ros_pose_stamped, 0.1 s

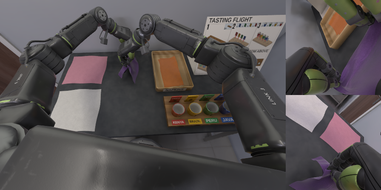R 495 162 124, 8 1 -100, -16 99 0, 0, tips 14 55 118, 21 58 126, 3 57 125, -13 53 122, -28 54 109. L 659 210 102, 32 7 -95, -22 98 0, 0, tips 14 -44 125, 24 -49 125, 4 -50 127, -13 -47 121, -28 -49 109. Base. Head 10 60. Camera 91 14 539, 49 9 -87, 17 -98 0
right_pose: {position: {x: 0.4955, y: 0.1624, z: 0.1240}, orientation: {x: -0.079, y: 0.996, z: 0.002, w: 0.039}}
right_gripper: {position: 0.0000}
right_thumb: {thumb_x: 0.0137, thumb_y: 0.0553, thumb_z: 0.1182}
right_index: {index_x: 0.0212, index_y: 0.0585, index_z: 0.1258}
right_middle: {middle_x: 0.0028, middle_y: 0.0573, middle_z: 0.1247}
right_ring: {ring_x: -0.0127, ring_y: 0.0527, ring_z: 0.1221}
right_little: {little_x: -0.0278, little_y: 0.0545, little_z: 0.1092}
left_pose: {position: {x: 0.6587, y: 0.2103, z: 0.1019}, orientation: {x: -0.109, y: 0.980, z: 0.016, w: 0.163}}
left_gripper: {position: 0.0000}
left_thumb: {thumb_x: 0.0138, thumb_y: -0.0436, thumb_z: 0.1253}
left_index: {index_x: 0.0242, index_y: -0.0494, index_z: 0.1255}
left_middle: {middle_x: 0.0041, middle_y: -0.0503, middle_z: 0.1267}
left_ring: {ring_x: -0.0127, ring_y: -0.0470, ring_z: 0.1214}
left_little: {little_x: -0.0281, little_y: -0.0491, little_z: 0.1087}
base: {forward: 0.0000, left: 0.0000, turn_left: 0.000}
head: {pan: 0.174, tilt: 1.048}

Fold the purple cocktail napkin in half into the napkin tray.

right_pose: {position: {x: 0.4949, y: 0.1572, z: 0.1356}, orientation: {x: -0.079, y: 0.996, z: 0.001, w: 0.038}}
right_thumb: {thumb_x: 0.0201, thumb_y: 0.0752, thumb_z: 0.1054}
right_index: {index_x: 0.0198, index_y: 0.0358, index_z: 0.1156}
right_middle: {middle_x: 0.0045, middle_y: 0.0482, middle_z: 0.1203}
right_ring: {ring_x: -0.0127, ring_y: 0.0523, ring_z: 0.1220}
right_little: {little_x: -0.0277, little_y: 0.0549, little_z: 0.1092}
left_pose: {position: {x: 0.6588, y: 0.2071, z: 0.1186}, orientation: {x: -0.109, y: 0.981, z: 0.016, w: 0.163}}
left_gripper: {position: 0.0006}
left_thumb: {thumb_x: 0.0168, thumb_y: -0.0668, thumb_z: 0.1162}
left_index: {index_x: 0.0200, index_y: -0.0371, index_z: 0.1204}
left_middle: {middle_x: 0.0045, middle_y: -0.0431, middle_z: 0.1232}
left_little: {little_x: -0.0279, little_y: -0.0498, little_z: 0.1087}
base: {forward: 0.0000, left: -0.0001, turn_left: 0.000}
head: {pan: 0.173, tilt: 1.047}
